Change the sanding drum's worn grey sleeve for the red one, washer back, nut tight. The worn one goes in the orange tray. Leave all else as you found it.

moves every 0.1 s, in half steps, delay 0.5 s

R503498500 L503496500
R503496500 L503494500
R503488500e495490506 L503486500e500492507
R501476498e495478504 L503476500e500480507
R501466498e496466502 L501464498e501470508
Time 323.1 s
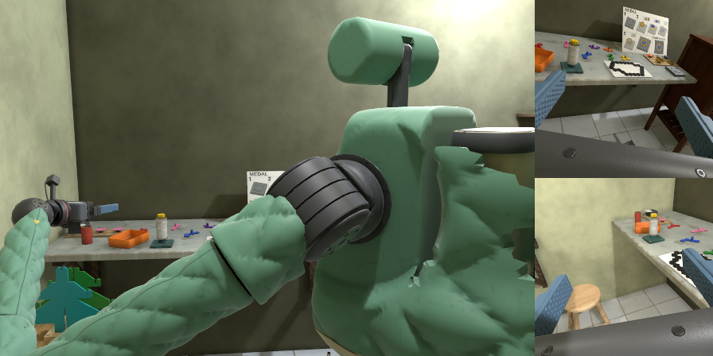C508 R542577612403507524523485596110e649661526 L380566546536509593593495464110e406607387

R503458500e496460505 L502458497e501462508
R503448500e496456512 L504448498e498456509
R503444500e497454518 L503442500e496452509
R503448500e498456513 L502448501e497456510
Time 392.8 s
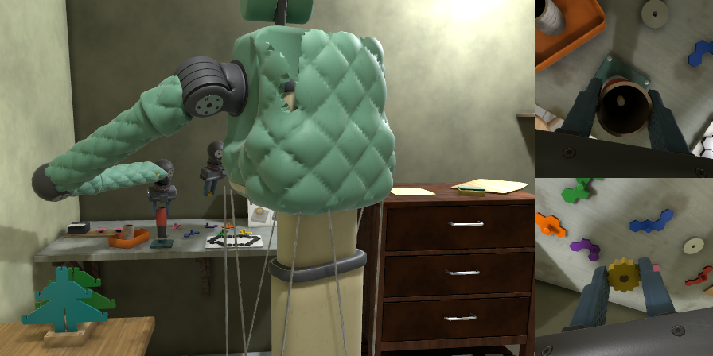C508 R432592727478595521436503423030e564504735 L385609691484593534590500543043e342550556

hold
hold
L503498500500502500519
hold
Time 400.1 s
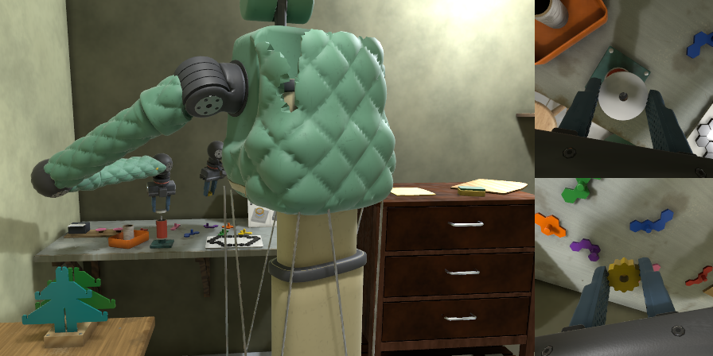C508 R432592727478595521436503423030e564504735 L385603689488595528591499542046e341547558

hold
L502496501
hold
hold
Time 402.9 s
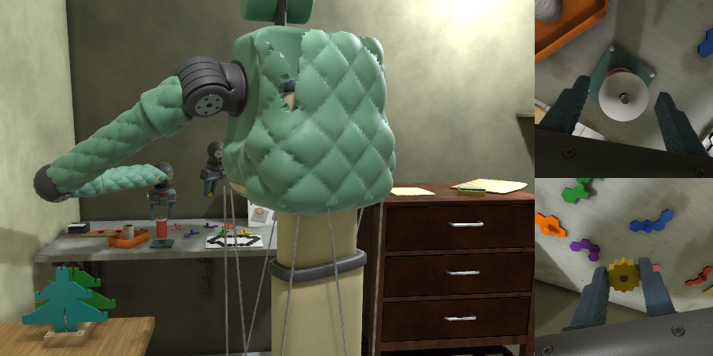C508 R432592727478595521436503423030e564504735 L386611689487595527591500542066e343550558

R444506448493500492500 L422488427498482499500
R426508435490500490500 L421488426498482499500
R420510430490500487500 L422488427500482500500e484466431
R419510427490500487500 L424488428500482500500e486464435
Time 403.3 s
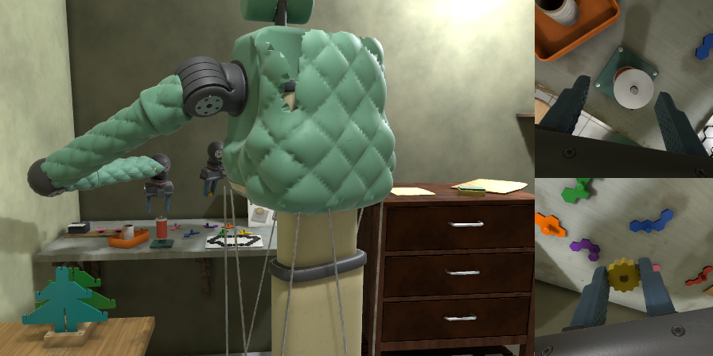C508 R431592727478595521437503423030e563504735 L382601686486595527589500546066e339545554

R422510427488500489500 L426484429500482500500e490464437
R422510427487500490500 L428484429500482500500
R422508427488500489500 L428484429500482500500
R426506429488500489500 L430486430497482500500
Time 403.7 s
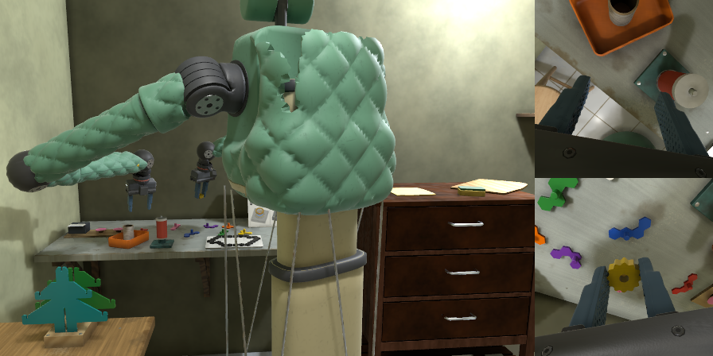C508 R421594718483597517437502423030e549506734 L366597671483595525582500557066e335539538

R436508442492500491500 L436486439499484502500
R451514456492500494500 L446488449500486500500
R470522470495500496500 L462492461500490500500
R485526484497500498500 L476492475500494500500
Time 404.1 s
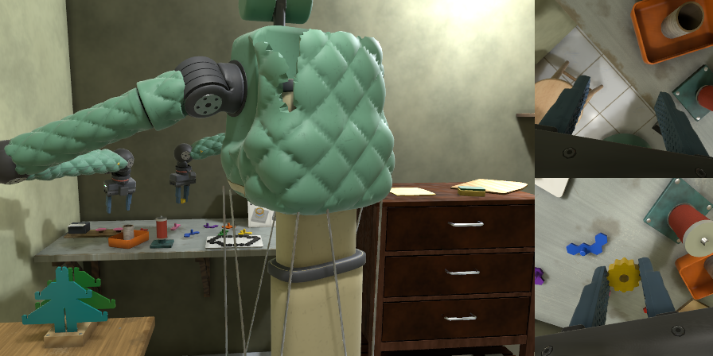C508 R403597703492599508437501423030e526510730 L349595656480595523574499567066e332530521

R496526495 L491494488
R501524498
R503514500
hold
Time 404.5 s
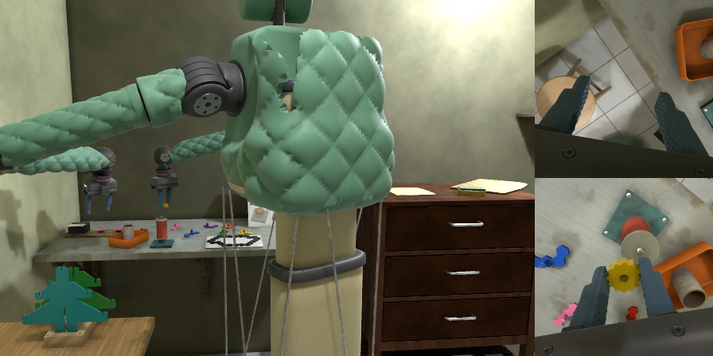C508 R388599690499600501437500423030e508513723 L335593644478596520566500575066e332522508

hold
hold
hold
hold
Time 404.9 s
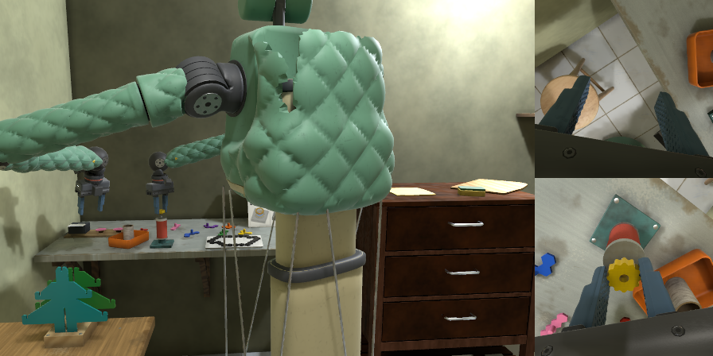C508 R386605688501600500437500422030e505517720 L331593640478596519564500577066e332520505

R504496501 L506496502
hold
R504496501
hold
hold
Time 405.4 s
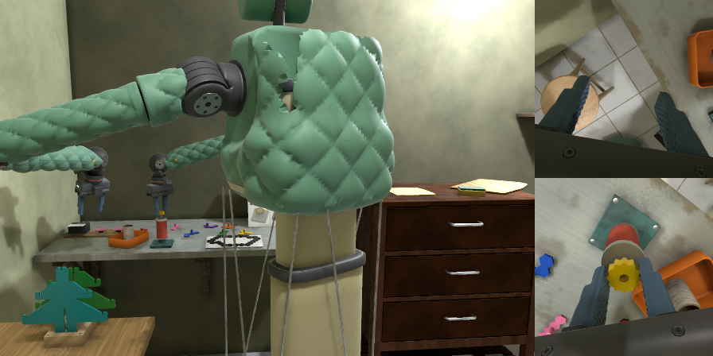C508 R386606688500600500437500422030e504518720 L331593640478596519564500577066e332520505

R504500498
R502506497
R503508500
R503506500500508500500
R503500500500546500500
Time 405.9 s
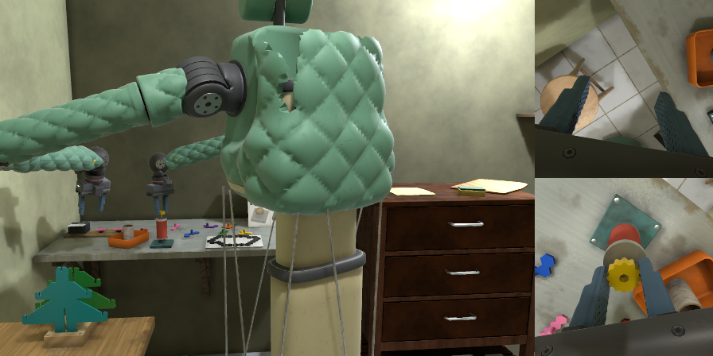C508 R386606689500600500437500422030e505517720 L331593640478596519564500577066e332520505

R502498501502588501500
R502498501502610501500
R503498502502618501500
R503498502500616500500
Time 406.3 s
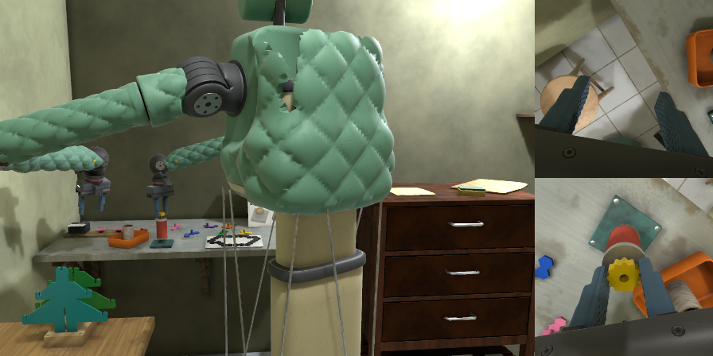C508 R386608688500600499436500423030e505518720 L331593640478596519564500577066e332520505

R504498501501616498500
R504498501501618498500
R504498501500616500500
R504498501501616498500e497542480 L504494498
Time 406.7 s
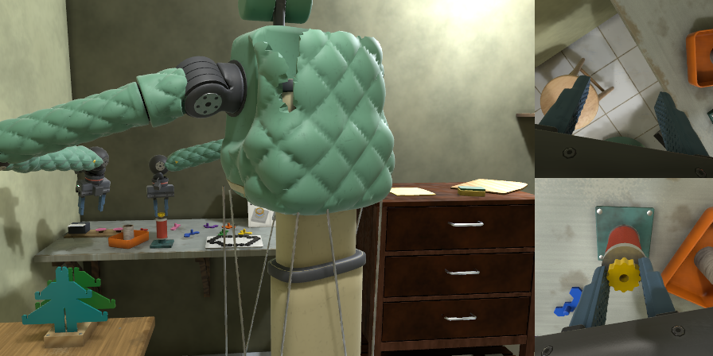C508 R386608688500600500401500487030e506523719 L331593640478596519564500577066e332521505

R504498501501618498500
R504498501500618500500
R504498501500618500500
R504498501501616498500
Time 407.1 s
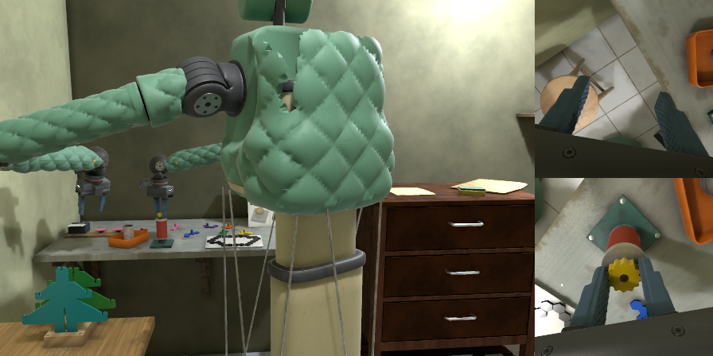C508 R386608688500600500418500557030e507528718 L331593640478596519564500577066e332521505

R506498499500618500500
R506498499500616500500
R506498499500616500500
R506498499500616500500
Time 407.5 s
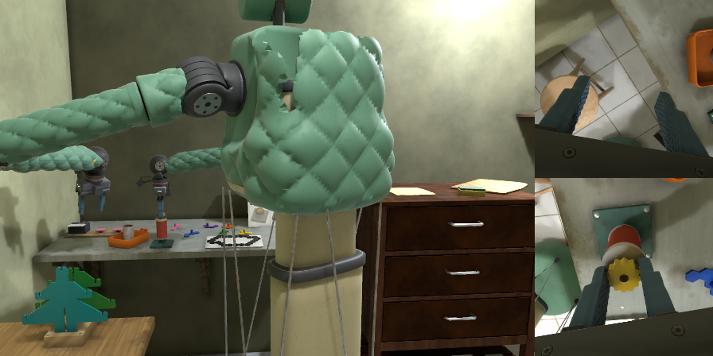C508 R386608688500600500488500599030e509536715 L331593640478596519564500577066e332520505

R506498499498616499500
R504498498500616500500e490550463
R504498498500618500500
R504496498500612500500
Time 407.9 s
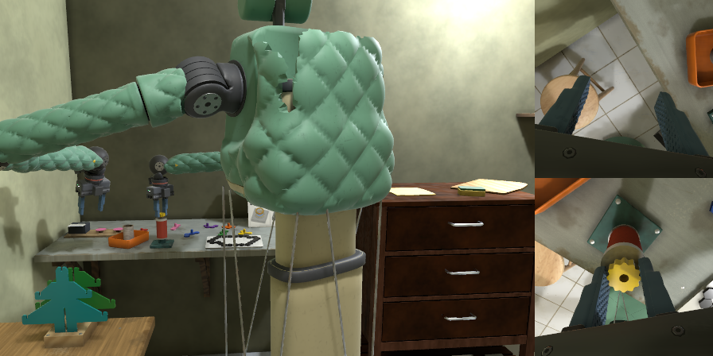C508 R386608688500600500575500567030e511545711 L331593640478596519564500577066e332520505

R504494498500570500500
R504490498
hold
R504490498500500500500
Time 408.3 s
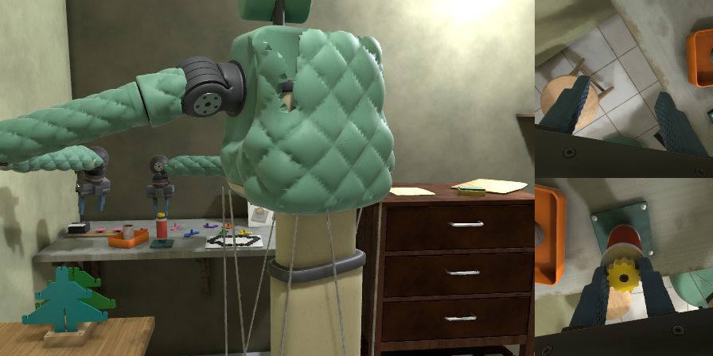C508 R386608688500600500599500488030e512555705 L331593640478596519564500577066e332520505

hold
hold
R504496498500500500500
hold
